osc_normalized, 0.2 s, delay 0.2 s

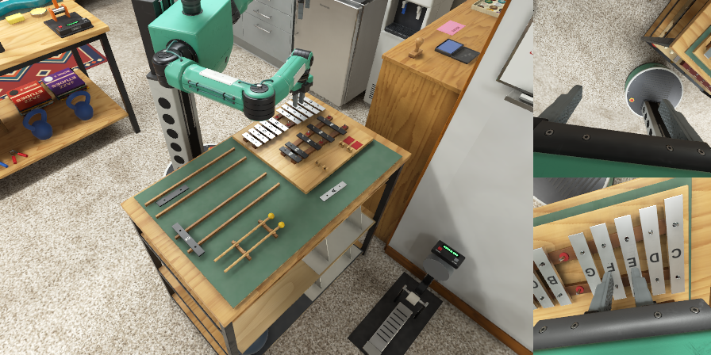R 501 11 94, 0 0 -100, 51 86 0, 26. L 402 399 310, 0 0 -100, 0 -100 0, 110. Base. Camera 788 -1220 1054, -22 62 -76, 94 33 0

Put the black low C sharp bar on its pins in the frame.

[-0.077, -0.353, 0.002, 0.000, 0.001, -0.293, 0.38, -0.001, -0.004, 0.001, 0.000, 0.000, 0.000, -1.00, 0.000, 0.000, 0.000]
